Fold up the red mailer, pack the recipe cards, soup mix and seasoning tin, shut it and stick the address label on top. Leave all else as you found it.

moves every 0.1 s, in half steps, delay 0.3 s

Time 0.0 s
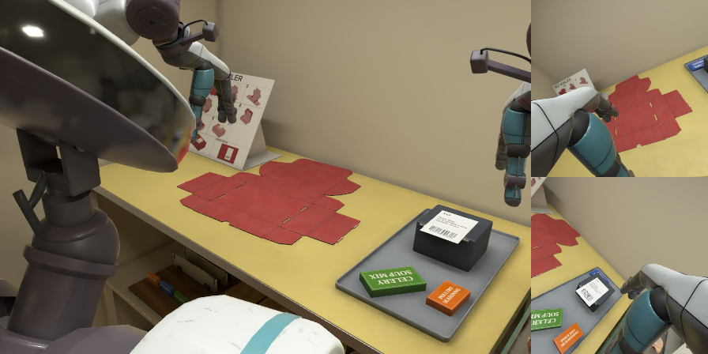C524 R594566405500600500542500591119t521486652i530630654m506630655e599515266 L472561458500600501459501409119t521514652i530370654m506370654e354548442

hold
B500501499
B499505496
B498510492
B497515488
B496520484
B495524480
B494527477
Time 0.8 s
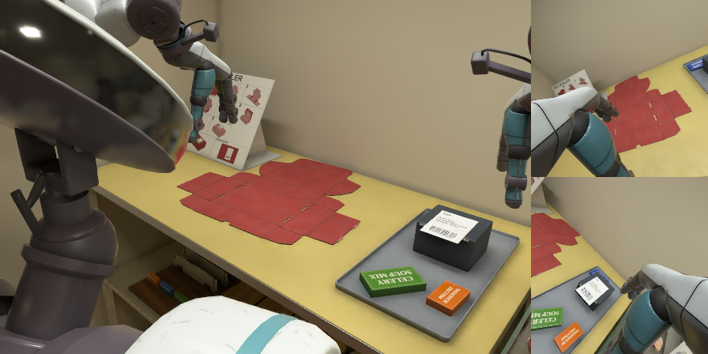C524 R594567403500600500543500590119t521486652i530630654m506630655e595516263 L472561458500600501458501409119t521514652i530370654m506370654e353548445

B494530474
B494533472
B493536471
B493537470
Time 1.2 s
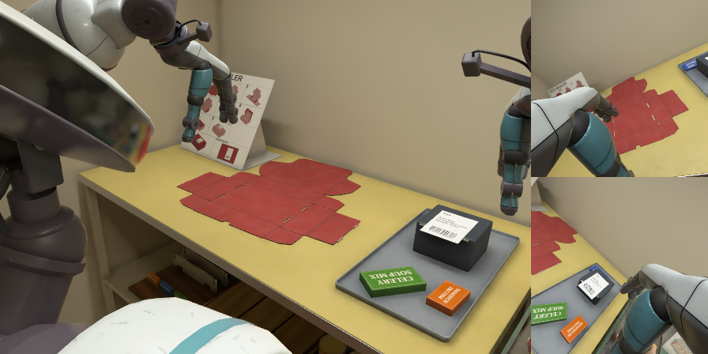C524 R590567395500600500549500587119t521486652i530630654m506630655e581516256 L472561458500600501452501412119t521514652i530370654m506370654e353548453

B493537469
B493537469
B493537470
B493536470
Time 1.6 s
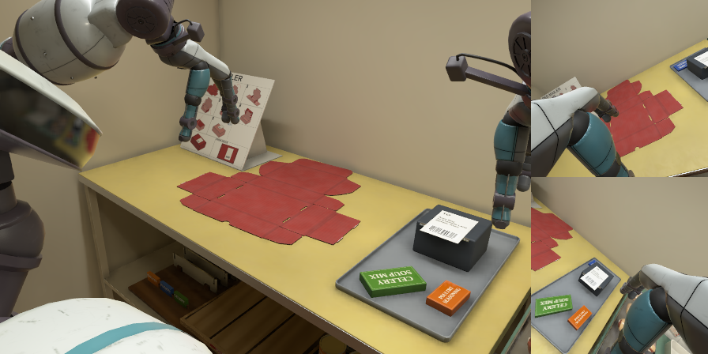C524 R582566384500600500557500582119t521486652i530630654m506630655e562516247 L471561459500600501444501417119t521514652i530370654m506370654e352548464

B493534472
B494531474
B494527477
B495523480
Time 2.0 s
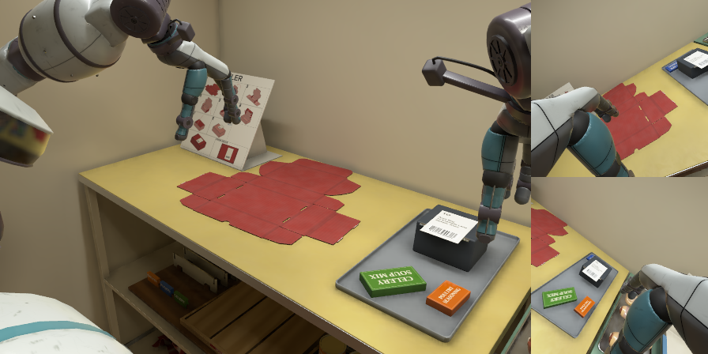C524 R575566376500600500564500577119t521486652i530630654m506630655e542516240 L471561459500600501437501422119t521514652i530370654m506370654e353548475

B496520484
B497515487
B498510491
B499506496
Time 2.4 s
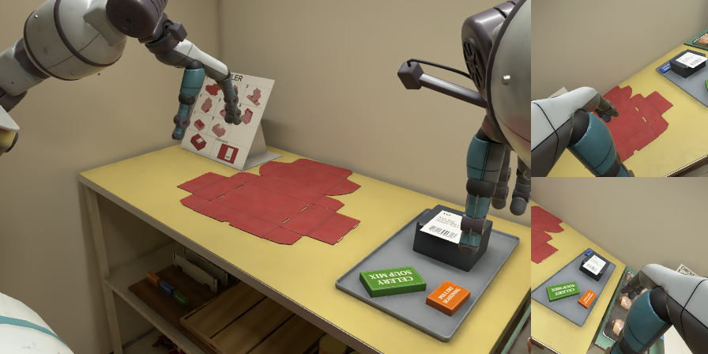C524 R569566369500600500569500573119t521486652i530630654m506630655e528516236 L470561459501600501432501427119t521514652i530370654m506370654e354548483

hold
hold
hold
hold
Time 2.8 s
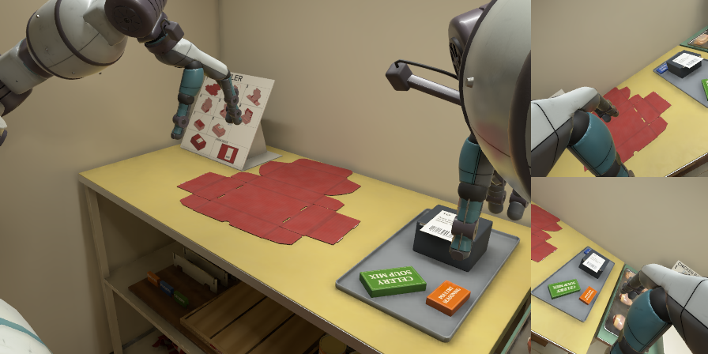C524 R567566368500600500570500571119t521486652i530630654m506630655e524516236 L470561460501600501431501428119t521514652i530370654m506370654e354548485

hold
hold
hold
R503500497
R504500493500502500500
